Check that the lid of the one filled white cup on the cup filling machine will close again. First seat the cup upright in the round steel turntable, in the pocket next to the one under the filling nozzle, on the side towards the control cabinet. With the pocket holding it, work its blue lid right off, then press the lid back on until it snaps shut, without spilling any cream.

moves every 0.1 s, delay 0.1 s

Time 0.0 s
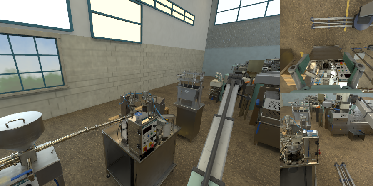C517 R652593444500600500429500430096e637546426

hold
R495502504500499499500
R487504511499497498500
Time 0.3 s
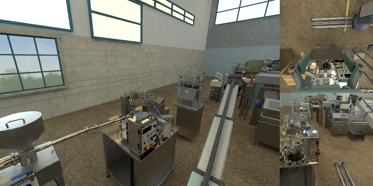C517 R652593444500600500429500430096e637546426

R475508520498495496500
R463511529497493494500
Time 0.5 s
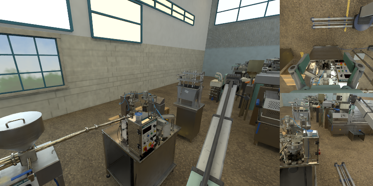C517 R650593446501600500430500428096e636546428

R454513535497491493500
R447514538497489492500
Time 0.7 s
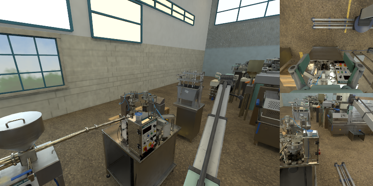C517 R644595451504600498433501426096e630548432

R443514538497489492500
R441514537497488491500
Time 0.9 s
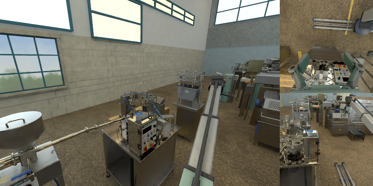C517 R635597457509600497438503421096e620550438

R439514536497488491500
R438514535497488491500
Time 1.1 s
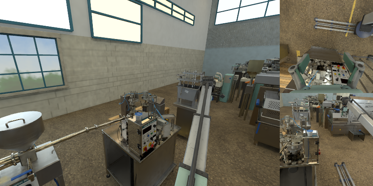C517 R625600463515599496444505418096e609553444

R437513533498488491500
R437512531498488490500
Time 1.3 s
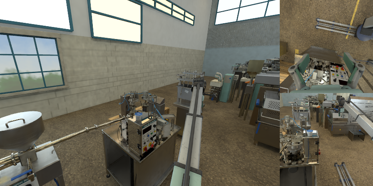C517 R615602469520598495450506414096e597555449

R436511529498488490500
R435511528498487490500
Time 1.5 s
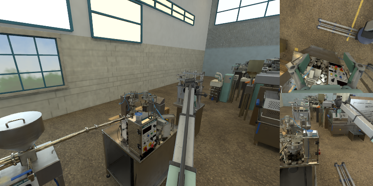C517 R605604474526597495456507410096e585558454

R434510526498487491500
R433510524498487491500
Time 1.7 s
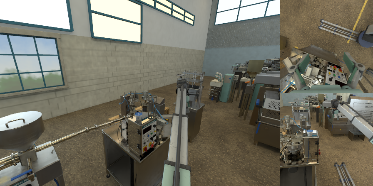C517 R594606478532595496463509407096e572560458

R432509522498487490500
R432509520499487490500
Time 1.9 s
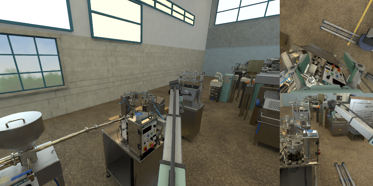C517 R583607482537593498471509405096e560563461

R431508518499487490500
R431507516499487490500
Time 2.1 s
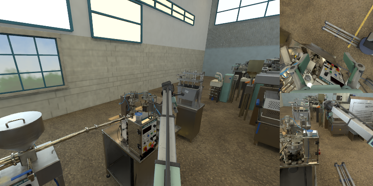C517 R572609486542591500478510403096e547565462

R430506515499487490500
R430506513499486490500
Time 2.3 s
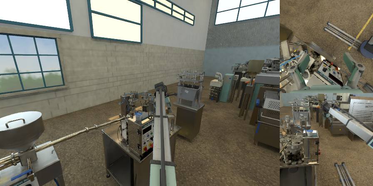C517 R561610488547588502486510401096e534568463

R429506511500486490500
R429505509500486490500
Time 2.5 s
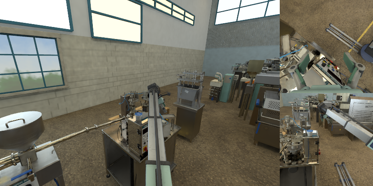C517 R549611491552585506494510401096e522570464

R428505507500487489500
R428504505500487489500
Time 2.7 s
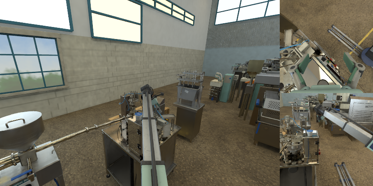C517 R538612492556582510503510401096e509573463

R428503502500486489500
R428502500500486490500
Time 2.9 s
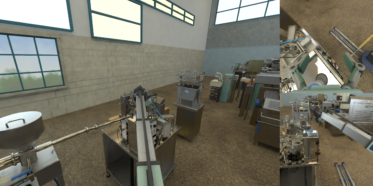C517 R526612493561578514511510401096e497575462

R428502499501486490500
R428502497501486490500
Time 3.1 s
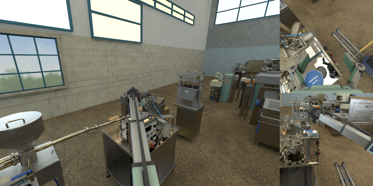C517 R514613493564575519519509402096e484577459

R429501495501486489500
R429500493501486489500
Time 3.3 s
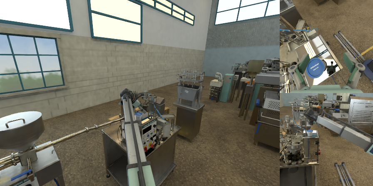C517 R502613493566571525528508404096e473580456

R429499491501486490500
R429499489502486490500
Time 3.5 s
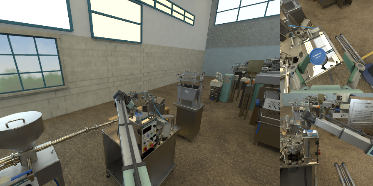C517 R491613491568566531536506407096e461582452

R429499487502487490500
R429499485502487490500
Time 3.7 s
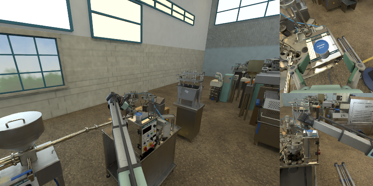C517 R479613490569562537543505410096e450584447

R433499484502487490500
R440499484502488491500
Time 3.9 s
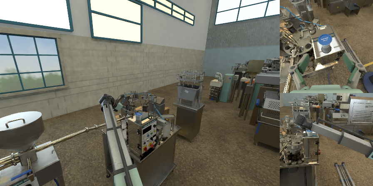C517 R467612487570557542550503413096e440586442

R452498486502490493500
R465498490501493495500
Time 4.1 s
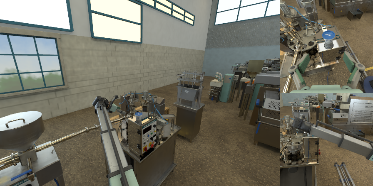C517 R458612485570553548556502417096e431588437

R478499493501496497500
hold
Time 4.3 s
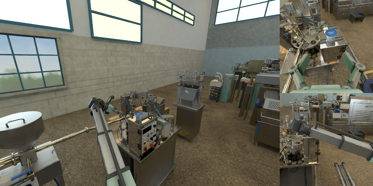C517 R452612483569551551559500419096e425589433

R496500499500499499500
R499500500
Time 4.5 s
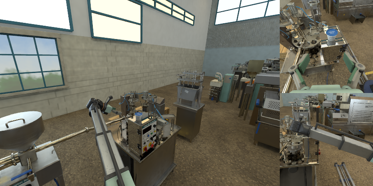C517 R450612482569550552560500420096e423590432

hold
hold
B500498500
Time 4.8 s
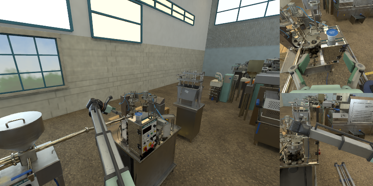C517 R450612482569550552560500420096e422590432

B500489500
B500474500
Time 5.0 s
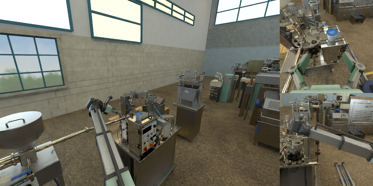C517 R450612482569550552560500420096e422590432

B500461500
B500457500
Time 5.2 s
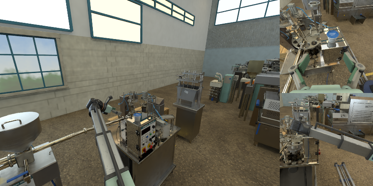C517 R450612482569550552560500420096e421590431

B500464500
B500479500
